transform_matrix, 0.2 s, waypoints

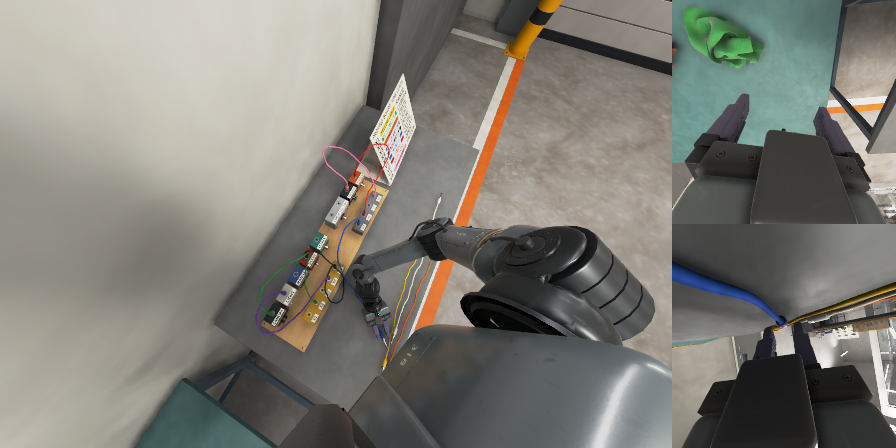R 22 -111 29, -75 33 -57, -41 -91 0, 28. L 166 627 222, 0 0 -100, 0 -100 0, 94. Base. Head -45 68. Camera 200 -40 976, 26 -26 -93, -71 -71 0
right matrix: 0.521 -0.406 -0.751 0.022 -0.230 -0.914 0.334 -0.111 -0.822 -0.001 -0.570 0.029; gripper: 0.028
left matrix: 1.000 0.000 0.000 0.166 0.000 -1.000 0.000 0.627 0.000 0.000 -1.000 0.222; gripper: 0.094
base: 0.000 0.000 0.000
head: -0.786 1.194

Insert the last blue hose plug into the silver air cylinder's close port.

right matrix: 0.522 -0.410 -0.748 0.018 -0.233 -0.912 0.337 -0.110 -0.820 -0.002 -0.572 0.018
left matrix: 1.000 0.000 0.000 0.166 0.000 -1.000 0.000 0.627 0.000 0.000 -1.000 0.223
